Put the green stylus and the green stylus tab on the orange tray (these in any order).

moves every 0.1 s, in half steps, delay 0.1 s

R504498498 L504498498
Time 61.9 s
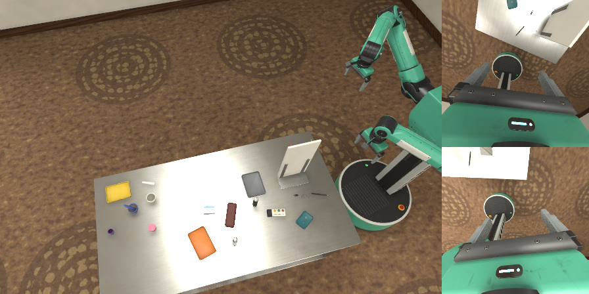C560 R668810524500600499456501590110e719771601 L666823428500600500455501590110e745780378

B500496500
B501486500
B503473500
B504461500
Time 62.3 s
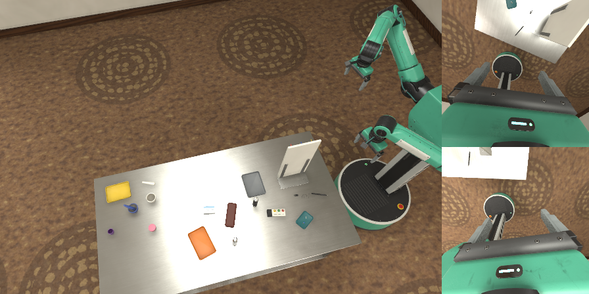C560 R666809527500600500456500590110e716771606 L664823431500600500455500589110e742780383

B504452500
B505445500
B505443500
B505445500
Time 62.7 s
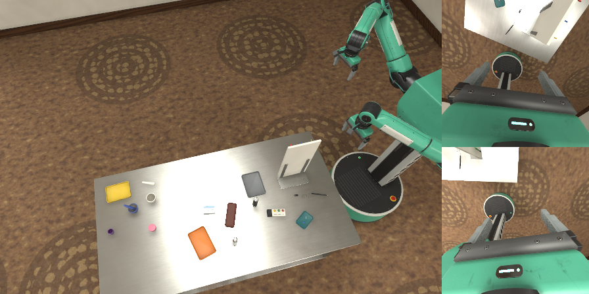C560 R653810548500600499456501590110e705771624 L651823452501600499455501590110e730780402

B504450500
B503459500
R508496494 B502471500
B502484500
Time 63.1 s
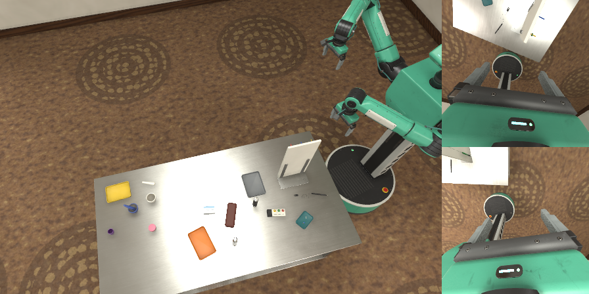C560 R644810563500600499456501590110e696770639 L642823467501600499455501590110e721780416

B501493501
B500495503
B500492506
B501486509
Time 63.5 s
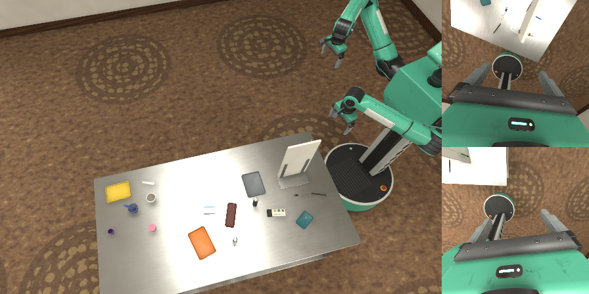C560 R643809563500600500455500589110e693771641 L642823466500600500455500589110e721780419

B501481512
B501476515
B501471518
B501467521
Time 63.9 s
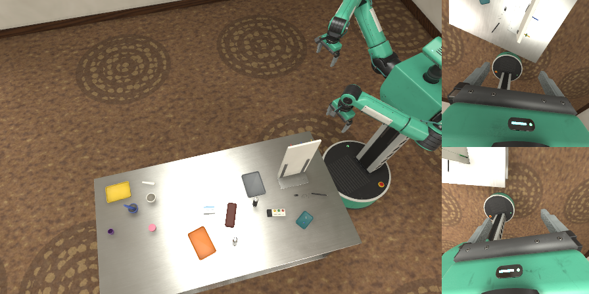C560 R636810567500600499451501587110e683771646 L639823471501600499451501587110e720780425

B501463524
L504498500 B502459526
B503454528
B503450531
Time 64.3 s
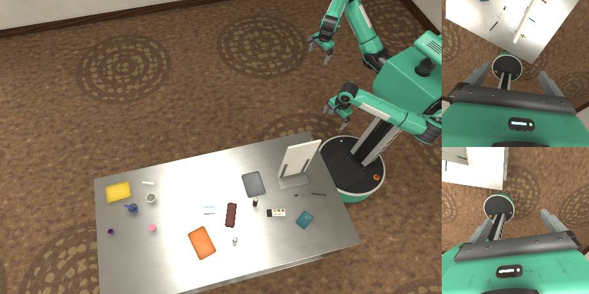C560 R625810570500600499445501583110e666771653 L635823474500600500444500583110e719780436

B503448533
B503444535
B503442536
B503439539
